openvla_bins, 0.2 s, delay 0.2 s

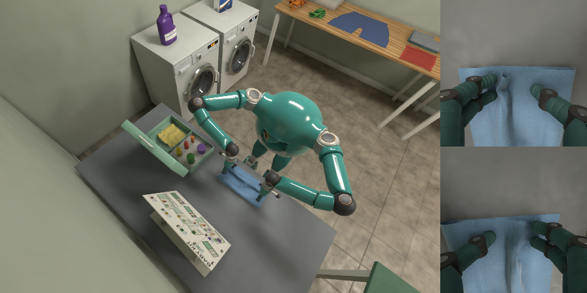R 53 137 1259, -4 51 86, 63 -65 42, 43, tips 0 -31 145, 12 29 146, -12 29 146. L 240 280 1185, -5 52 85, -64 64 -42, 42, tips 0 30 146, 12 -29 147, -12 -29 147. Base. Camera 1967, 5 -51 -86

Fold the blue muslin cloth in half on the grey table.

128 127 129 128 128 128 56 128 130 128 128 126 128 128 125 128 130 128 128 128 128 128 86 128 128 128 128 128 128 128 128 128 128 128 128
